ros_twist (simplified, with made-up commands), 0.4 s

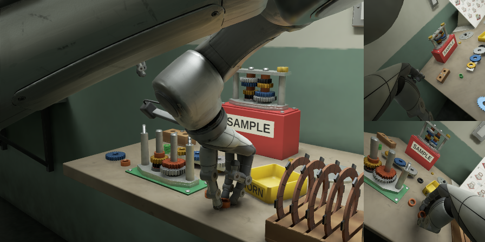R 554 9 16, 0 0 -100, 92 38 0, 16, tips 16 34 134, 25 67 135, 6 67 135, -11 46 60. L 500 480 189, 0 0 -100, -100 0 0, 104, tips 9 10 133, 25 -112 135, 6 -113 135, -11 -113 131. Camera 236 -559 303, 38 90 -23, 92 -39 -1

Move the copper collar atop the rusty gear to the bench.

right_twist: {linear: {x: 0.000, y: 0.000, z: 0.000}, angular: {x: 0.00, y: 0.00, z: 0.00}}
right_gripper: {position: 0.020}
right_thumb: {thumb_x: 0.000, thumb_y: -0.010, thumb_z: 0.001}
right_index: {index_x: 0.000, index_y: 0.008, index_z: 0.000}
right_middle: {middle_x: 0.000, middle_y: 0.008, middle_z: 0.001}
right_ring: {ring_x: 0.000, ring_y: 0.000, ring_z: 0.000}
left_twist: {linear: {x: 0.000, y: 0.000, z: 0.000}, angular: {x: 0.00, y: 0.00, z: 0.00}}
left_gripper: {position: 0.104}
left_thumb: {thumb_x: 0.000, thumb_y: 0.000, thumb_z: 0.000}
left_index: {index_x: 0.000, index_y: 0.000, index_z: 0.000}
left_middle: {middle_x: 0.000, middle_y: 0.000, middle_z: 0.000}
left_ring: {ring_x: 0.000, ring_y: 0.000, ring_z: 0.000}
